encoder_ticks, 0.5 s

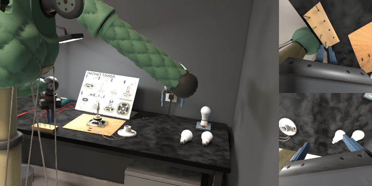R joints 13 57 -17 94 57 -90 -15, 672 -611 200, 0 0 -100, 47 -88 0, 110. L joints 6 26 -51 118 21 -100 101, 433 41 73, 0 -1 -100, 69 -72 0, 13. Torso joints 931. Base. Camera -1024 -777 659, 95 21 -23, 23 -97 8
2192,2694,1852,3122,2700,1022,1879,110,2114,2345,1468,3395,2287,912,3195,13,931,0,0,2048

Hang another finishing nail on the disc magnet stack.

2192,2694,1852,3122,2700,1022,1879,110,2113,2345,1467,3391,2286,915,3194,0,931,0,0,2048
